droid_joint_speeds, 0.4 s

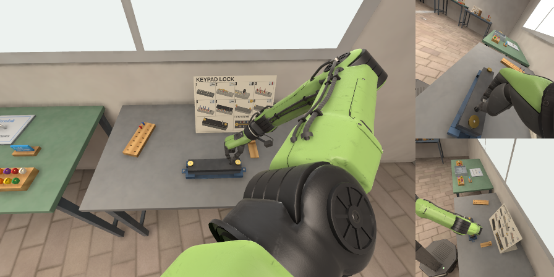R joints -60 96 93 28 64, 311 -419 109, -8 12 -99, 73 68 3, 0, tips 15 37 124, 16 55 126, 6 44 63, -10 42 56. Torso joints 858. Base. Head -46 52. Camera 103 -54 757, 43 -45 -78, -72 -70 0

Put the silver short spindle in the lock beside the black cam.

[0.00, 0.00, 0.00, 0.00, 0.00, 0.99, 0.000, 0.000, 0.000, 0.000, 0.000, 0.000, 0.000, 0.000, 0.000, 0.000, 0.000, 0.000, -0.007, 0.000, 0.000, 0.000, 0.00, 0.00]
